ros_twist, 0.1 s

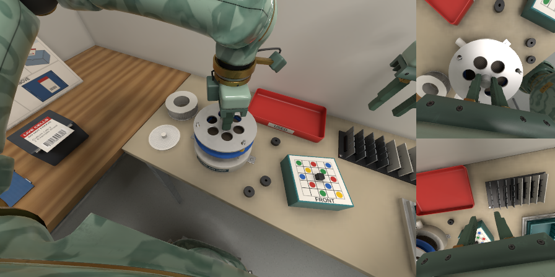R 561 -284 167, 0 1 -100, -9 -100 -1, 37. L 451 54 126, 1 0 -100, -93 -36 -1, 21. Base. Head 17 56. Camera 205 21 408, 54 17 -83, 30 -95 0

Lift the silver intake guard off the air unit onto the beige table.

right_twist: {linear: {x: 0.000, y: 0.000, z: 0.000}, angular: {x: 0.00, y: 0.00, z: 0.00}}
right_gripper: {position: 0.037}
left_twist: {linear: {x: 0.006, y: 0.001, z: 0.116}, angular: {x: 0.00, y: 0.00, z: 0.00}}
left_gripper: {position: 0.007}
cmd_vel: {linear: {x: 0.000, y: 0.000}, angular: {z: 0.00}}
head: {pan: 0.00, tilt: 0.00}
